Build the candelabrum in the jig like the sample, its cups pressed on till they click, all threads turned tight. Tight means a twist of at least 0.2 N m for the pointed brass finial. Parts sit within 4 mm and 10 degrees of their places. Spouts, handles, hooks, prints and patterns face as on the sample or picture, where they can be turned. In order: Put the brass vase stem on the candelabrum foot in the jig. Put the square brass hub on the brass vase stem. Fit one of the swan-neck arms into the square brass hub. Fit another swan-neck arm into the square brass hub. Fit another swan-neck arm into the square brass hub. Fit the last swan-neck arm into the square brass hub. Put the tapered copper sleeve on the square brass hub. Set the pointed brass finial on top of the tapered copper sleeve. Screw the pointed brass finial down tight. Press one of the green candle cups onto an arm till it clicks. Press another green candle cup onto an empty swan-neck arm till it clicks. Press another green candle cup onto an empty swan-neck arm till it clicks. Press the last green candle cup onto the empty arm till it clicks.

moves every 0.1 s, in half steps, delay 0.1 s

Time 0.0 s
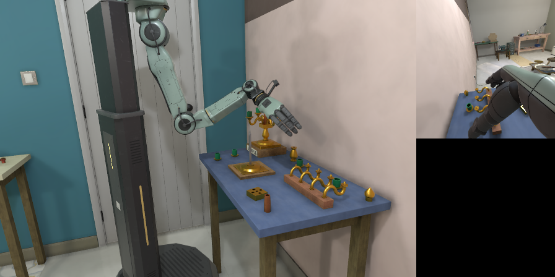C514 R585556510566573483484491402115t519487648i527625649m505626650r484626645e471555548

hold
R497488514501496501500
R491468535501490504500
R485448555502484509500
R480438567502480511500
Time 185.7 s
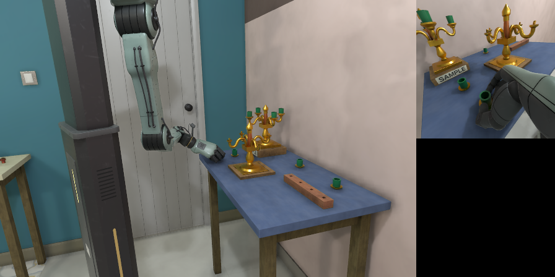C514 R508612585546572552576500435015t522531629i523577631m508552590r487549580e447557489

Rt501507497i502493496m500500498r500500498
Rt502516493i503486492m500499496r500500496
Rt503522490i504481489
Rt502520491m500500496r500500496
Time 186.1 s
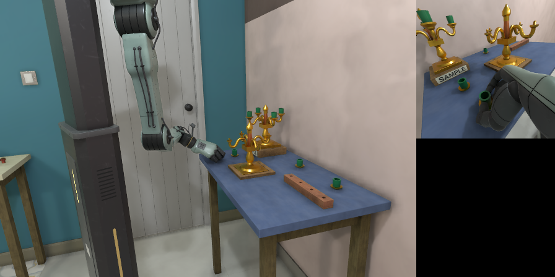C514 R508612585546572552576500435012t523533629i525576630m508552587r487549577e447557489

Rt502522490i502478488m500500496r500500497
Rm500500496r500500497
R500496500i500477487m500500496r500501497
R500480497
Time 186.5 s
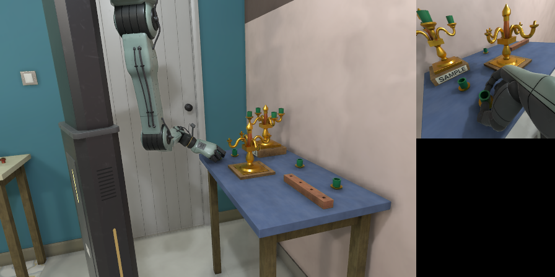C514 R508612585546572552576500435010t521535628i527576631m508552583r487549573e447557489

R503462494500502500500m500500496r500501497
R512444484500504500500t503517491i504480489r500501497
R520432468497508500500t502513494i503484492m500500497r500501497
R529430457497510500500t502511495i503486493m500501497r500501497
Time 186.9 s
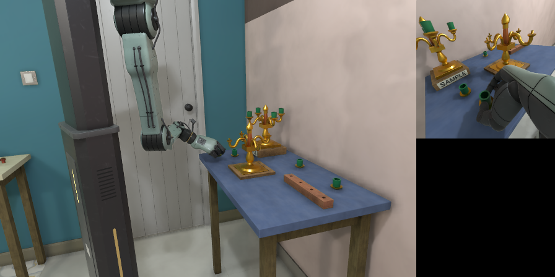C514 R509604583546572552575500434011t522534629i523576631m508552578r487550570e447557487

R536430451497512500500t501513493i503484491r500501498
R536430445497514500500t502516492i504482490m500502499
R535430446497514497500t502518491i504480489
R532428446497516497500t502520490i504478488
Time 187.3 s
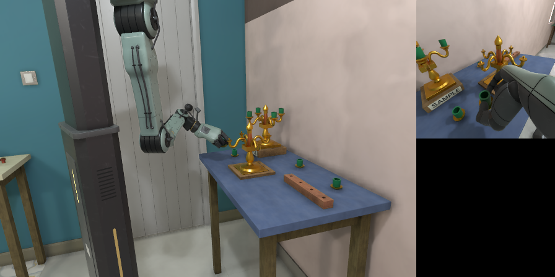C514 R517586571550574545568498427012t523534629i525576631m508554575r487552567e447558481

R528428445497516497500t502521489i503477486
R526432449497514497500
R527440456499512499500
R532458476499510499500
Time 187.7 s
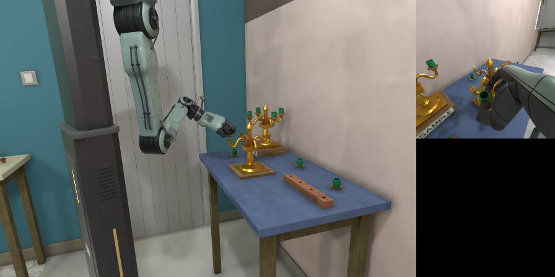C514 R524571559556574539560496420012t523534629i527576631m508554575r487552567e448558480

R534478496499508499500
R525492507
R514498509
hold
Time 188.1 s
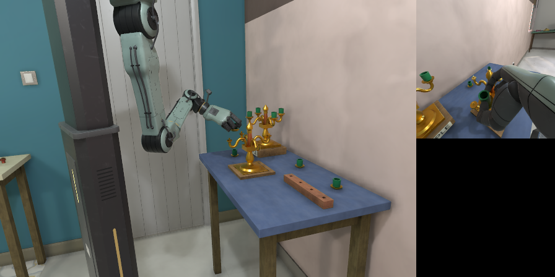C514 R530566557557574536557496418011t522534629i527576631m508554575r487552567e450557484

hold
hold
hold
Rt504521490i501477486
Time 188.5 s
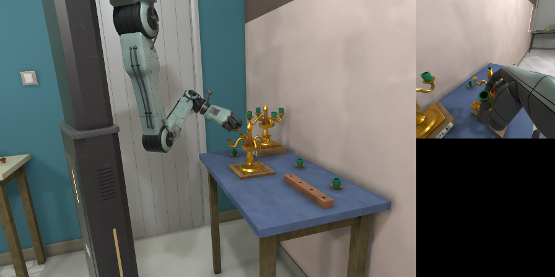C514 R530566558558573536557496418011t522534629i527576631m508554575r487552567e450557485

hold
hold
R516500512501500499500
R532502525t502518491i502481489
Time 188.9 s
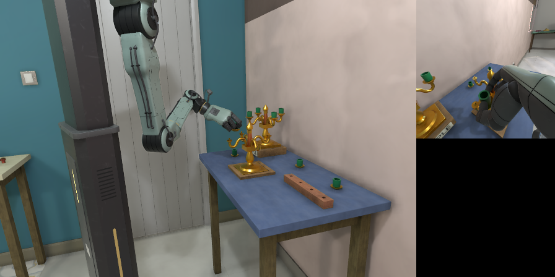C514 R531566558558573536557496418012t524534630i525576631m508554575r487552567e450557485

R537506528503498500500t501513494i501484492m500501499r499501499
R532508523503498500500t501511494i502486493m500500499
R516504512t501514493i503485492
R503500503501500499500t501516492i503483491m500499501r500500501
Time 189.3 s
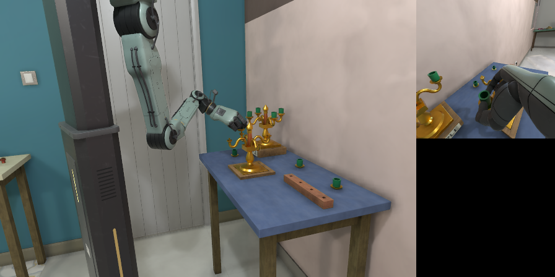C514 R538568564558573538557497418012t525534630i523576631m508555574r486552566e453556490

Rm500500501
Rt500511495i502487494m500501500
Rt500509495i502489494
R501502499
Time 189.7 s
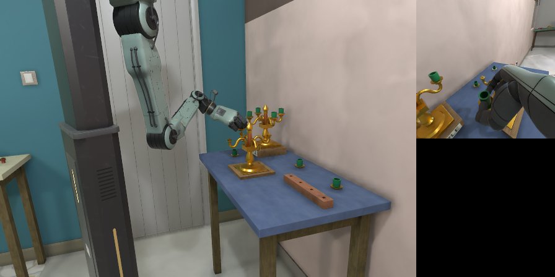C514 R538567564558572538557497418013t524533630i523576631m508555575r486552567e453556490

R501504499m500499501
R501506499
R501508499
R501510499
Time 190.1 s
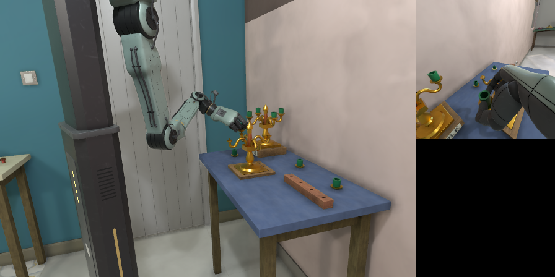C514 R539569564558572538557497418012t524534629i523576631m508554576r486552567e453556490

R500510500
R500508500t500510495i502487494
Rt500509496i502488495
hold
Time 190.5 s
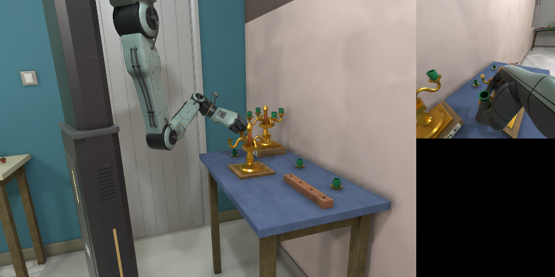C514 R539570563558572538557497418012t524534629i523576631m508554576r486552567e453556489

Rt500510495i502487494
R499500501
R499506501
R499510501
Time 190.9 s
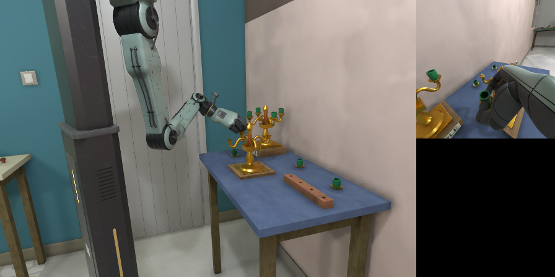C514 R539570564558572538557497418012t524534629i523576631m508554576r486552567e453556489

R499512501t501513494i503485493r500499500
R499516501t500515493i503483491
R499520501t501517492i504481490
R501524501500500503500t500519491i504479489
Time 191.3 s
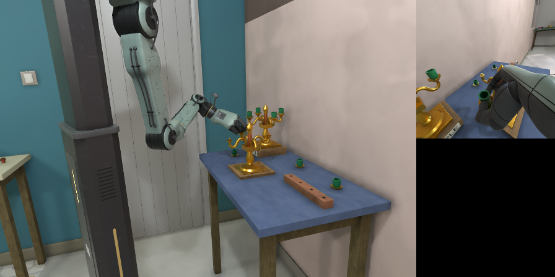C514 R538571563559571538557497418012t524534629i524576630m508554576r486552567e453556489

R501522501t500522490i504478488
Rt499522489
hold
hold
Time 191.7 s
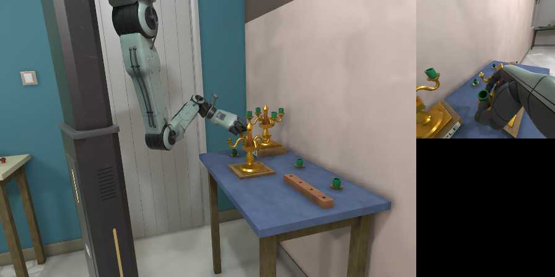C514 R538572563558571538557498418012t526534629i526576630m508554576r486552567e452556489

R503514503t499517493i501483492
R503510503t500506498i500494498
R503508503t500499500i500499500
Ri500501500
Rt500498500
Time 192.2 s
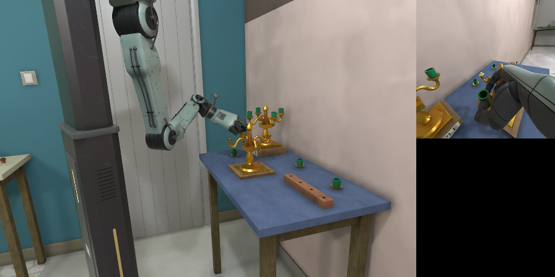C514 R538572564558572538557498418013t526533629i526577630m508554576r486552567e453556489

R501506501t500498500i500501500
Rt500496500i500502500
Rt500496500i500504500
R497498500t500499500i500502500
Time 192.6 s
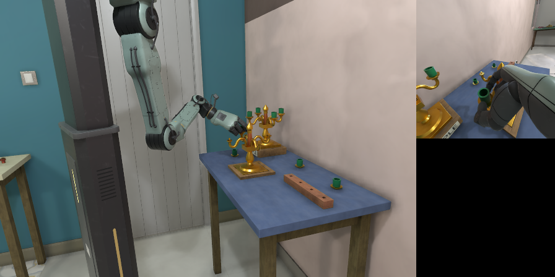C514 R538573564558572538557498418016t526531629i527578630m508554576r486552567e453556489

R483480491t499497500i499507500m500499504r500499504
R465464486501498499500t497495500i497509500m500499507r500499506
R442464505504494496500t496492504i496510503m500500507r500499507
R425476531505490493500t496494503i496506503m500500507r500499507
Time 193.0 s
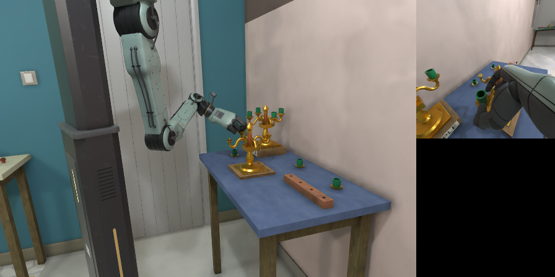C514 R534569562558572539558498418024t525526629i525586630m508553579r486550571e451557487

R427498556505488493500t498497502m500500506r501499506
R437518574504486496500m500499505r501499504
R448530583504486499500r500499502
R457540583501484501500m500500502r500499501
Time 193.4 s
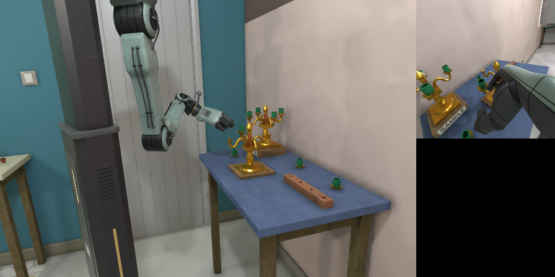C514 R519567573557568546564498423032t522520632i521592633m508553588r487549578e448557487

R465548583500484503500
R474556578500484503500
R487570566498482504500
R504580545495480507500
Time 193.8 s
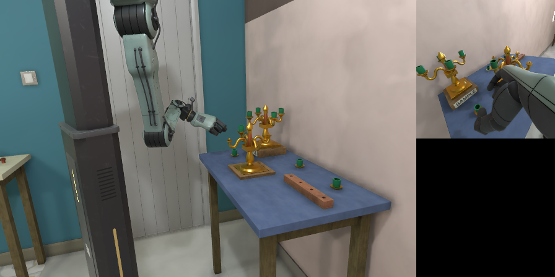C514 R511578591552568552572498431032t522520632i521592633m508553590r487548579e448555496

R527578503495482507500
R544572462497484506500
R555564444500488503500
R556554449501492501500
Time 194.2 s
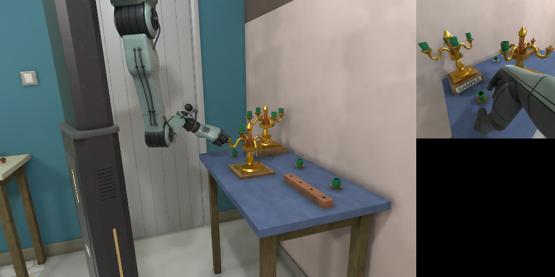C514 R516597592541572556581499442032t522520632i521592633m508553590r487548579e449556490

R549544471
R537534493499498501500
R522522504
R511510506
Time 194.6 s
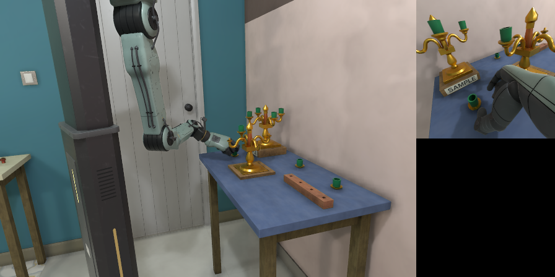C514 R525605588539572558583500444032t522520632i521592633m508553590r487548579e450557487

hold
hold
hold
hold
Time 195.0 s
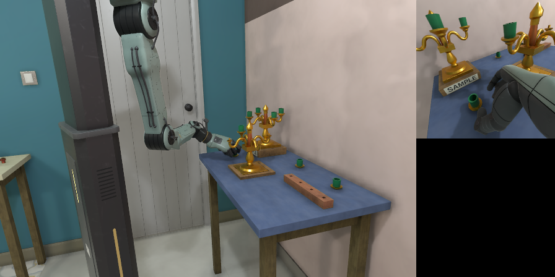C514 R527606588539572558583500444032t522520632i521592633m508553590r487548579e451557489

hold
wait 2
R513512520t501504497i501496497
R527524538503500500500t501505497i501495497
R528526539i501495498
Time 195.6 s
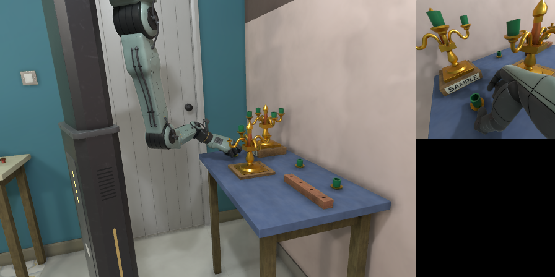C514 R529608593539572558583500444028t522524629i522588630m508553590r487548579e453555494

R521524532t500503499i500496500
R512512519i500495501
Rt500502500i501495500
Rt500504500i501495500
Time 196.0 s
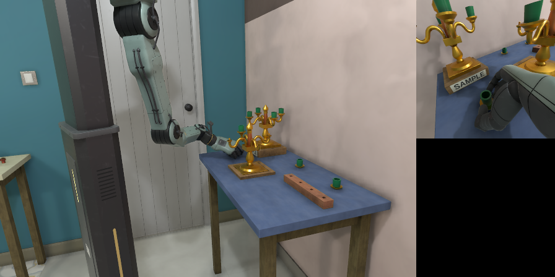C514 R533612597539571558583501444022t522526629i523583631m508553590r487548579e455554499

Rt500504500i501495500
Rt500504500i500495500
Rt500503500i500495500
Rt500503500i500495500
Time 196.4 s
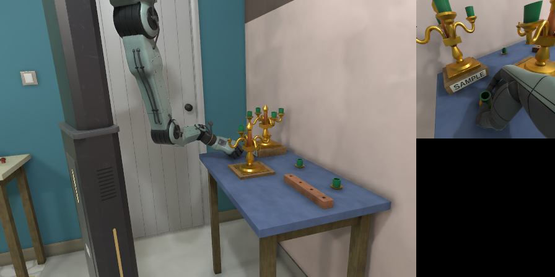C514 R532612597539571558583501444014t522531629i523577631m508553590r487548579e455554499

Rt500502499i501496498
Rt501511496i502489494m500500497r500501497
Rt502519492i504482490m500499496r500500496
Rt502521491i504480489
